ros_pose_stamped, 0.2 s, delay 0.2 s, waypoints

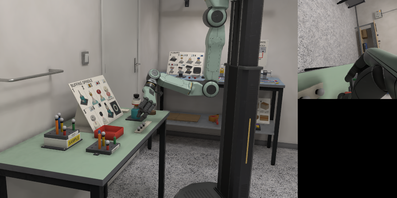R 515 76 97, 57 9 -82, -13 99 2, 17, tips 19 31 148, 20 82 150, 8 52 90, -13 48 80. Base. Camera 831 1620 523, -22 -95 -21, -97 22 2
pose: {position: {x: 0.5153, y: 0.0759, z: 0.0967}, orientation: {x: -0.057, y: 0.951, z: 0.029, w: 0.302}}
gripper: {position: 0.0168}
thumb: {thumb_x: 0.0194, thumb_y: 0.0309, thumb_z: 0.1484}
index: {index_x: 0.0204, index_y: 0.0817, index_z: 0.1498}
middle: {middle_x: 0.0084, middle_y: 0.0519, middle_z: 0.0896}
ring: {ring_x: -0.0134, ring_y: 0.0483, ring_z: 0.0796}
base: {forward: 0.0000, left: 0.0000, turn_left: 0.000}

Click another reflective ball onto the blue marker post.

pose: {position: {x: 0.4968, y: 0.0312, z: 0.0805}, orientation: {x: -0.054, y: 0.952, z: 0.023, w: 0.300}}
gripper: {position: 0.0162}
thumb: {thumb_x: 0.0196, thumb_y: 0.0308, thumb_z: 0.1484}
index: {index_x: 0.0203, index_y: 0.0815, index_z: 0.1497}
middle: {middle_x: 0.0083, middle_y: 0.0517, middle_z: 0.0895}
ring: {ring_x: -0.0134, ring_y: 0.0481, ring_z: 0.0795}
